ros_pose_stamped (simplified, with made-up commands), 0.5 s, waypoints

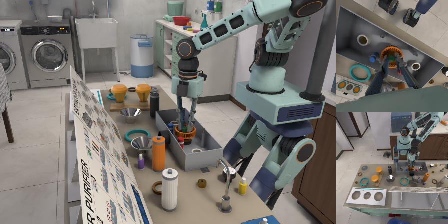R 394 56 893, 0 0 -100, -68 74 0, 21. Base. Camera 754 910 1361, -29 -86 -41, -95 31 2
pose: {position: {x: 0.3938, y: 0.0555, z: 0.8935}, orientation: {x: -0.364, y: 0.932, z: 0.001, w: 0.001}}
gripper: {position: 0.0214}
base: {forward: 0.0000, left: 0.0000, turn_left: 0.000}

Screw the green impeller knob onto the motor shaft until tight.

pose: {position: {x: 0.3945, y: 0.0553, z: 0.8935}, orientation: {x: -0.271, y: 0.963, z: 0.002, w: 0.001}}
gripper: {position: 0.0105}
base: {forward: -0.0001, left: 0.0004, turn_left: 0.000}
